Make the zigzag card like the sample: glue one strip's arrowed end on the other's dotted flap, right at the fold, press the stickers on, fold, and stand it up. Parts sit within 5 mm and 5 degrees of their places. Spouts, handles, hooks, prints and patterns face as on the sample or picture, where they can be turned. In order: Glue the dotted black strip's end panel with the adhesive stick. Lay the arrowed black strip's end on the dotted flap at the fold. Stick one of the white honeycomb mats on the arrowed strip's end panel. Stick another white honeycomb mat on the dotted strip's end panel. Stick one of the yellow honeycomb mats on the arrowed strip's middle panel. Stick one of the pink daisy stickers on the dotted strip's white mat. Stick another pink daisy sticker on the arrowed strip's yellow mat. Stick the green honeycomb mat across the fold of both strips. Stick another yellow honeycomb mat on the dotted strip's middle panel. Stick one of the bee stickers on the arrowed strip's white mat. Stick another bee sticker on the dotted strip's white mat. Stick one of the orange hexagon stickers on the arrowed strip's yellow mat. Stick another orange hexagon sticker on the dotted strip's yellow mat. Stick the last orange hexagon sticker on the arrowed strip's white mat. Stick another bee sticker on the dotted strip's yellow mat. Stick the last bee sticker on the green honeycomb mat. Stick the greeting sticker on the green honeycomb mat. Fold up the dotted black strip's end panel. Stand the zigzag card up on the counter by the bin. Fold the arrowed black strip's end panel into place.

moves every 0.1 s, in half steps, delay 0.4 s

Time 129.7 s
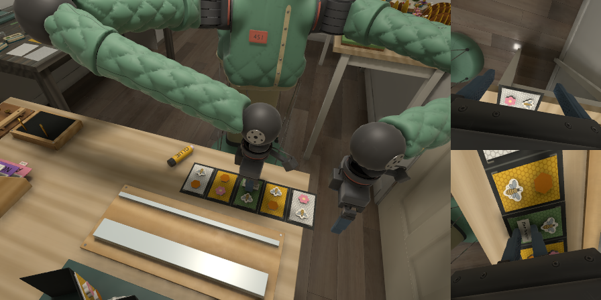C547 R520644351500600500470500405019e408553398 L570638331500600499472499404110e681578393

R499486502
hold
hold
hold
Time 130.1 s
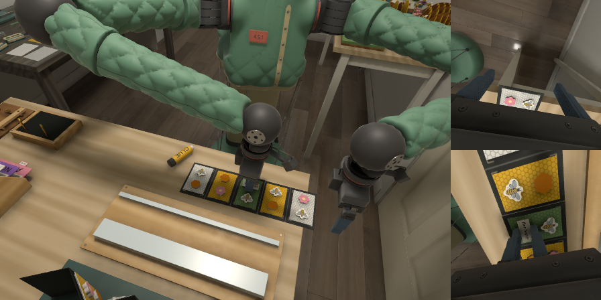C547 R520644351500600500470500405019e408553398 L570638331500600500472500404110e681578393

hold
R499504502498500499510 L490496502
R499506502498500499507 L480496504503500499500
R498494504500500500500 L475496506
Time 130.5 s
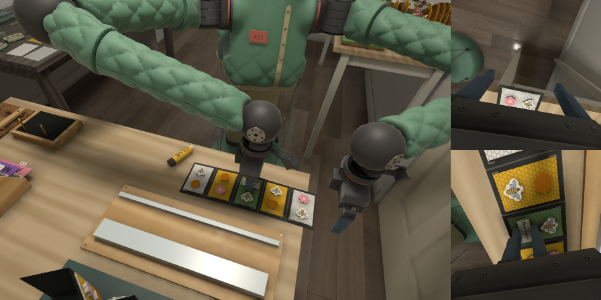C547 R520642351500600500470500405019e408553398 L570638331500600500472499404110e681578393

R497476501 L477494507503500499500
R491450500e499482506 L477494507
R478434501500500500504e488476517 L478496505503500499500
R446438497e463486532 L481502507
R415460494500498500500e443504542 L484508506503500499500
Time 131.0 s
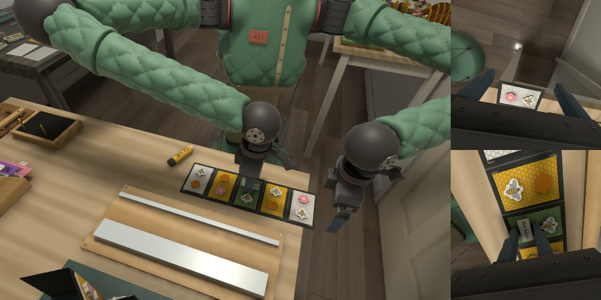C547 R520642351500600500470500405026e407552398 L567638332500600501471501404110e677578391

R397480490e434514549 L485512504
R393494488e435520550 L485512504503500499500
R406502490e448522542 L487512505
R422502493 L488510503
